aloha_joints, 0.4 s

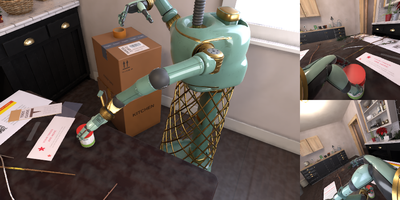R joints 148 32 83 120 74 37 -30, 332 86 1250, 6 94 -34, 100 -5 6, 81, tips 13 -10 103, 18 89 104, 3 90 105. L joints 95 18 39 72 34 38 -13, 581 151 837, 46 -40 -79, -67 -74 -2, 63, tips 13 -5 105, 18 -81 106, 4 -80 105. Torso joints 673. Camera 494 819 1530, -21 -73 -65, -96 27 0
[1.650, 0.320, 0.683, 1.264, 0.598, 0.669, -0.229, 0.78, 0.013, -0.005, 0.105, 0.018, -0.081, 0.106, 0.004, -0.080, 0.105, 2.576, 0.562, 1.444, 2.099, 1.294, 0.653, -0.528, 1.00, 0.013, -0.010, 0.103, 0.018, 0.089, 0.104, 0.003, 0.090, 0.105, 0.673]

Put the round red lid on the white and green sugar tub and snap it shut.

[1.659, 0.323, 0.682, 1.275, 0.601, 0.672, -0.230, 0.92, 0.013, 0.006, 0.104, 0.018, -0.086, 0.105, 0.003, -0.087, 0.105, 2.578, 0.563, 1.445, 2.100, 1.295, 0.654, -0.527, 1.00, 0.013, -0.010, 0.103, 0.018, 0.089, 0.104, 0.003, 0.090, 0.105, 0.673]
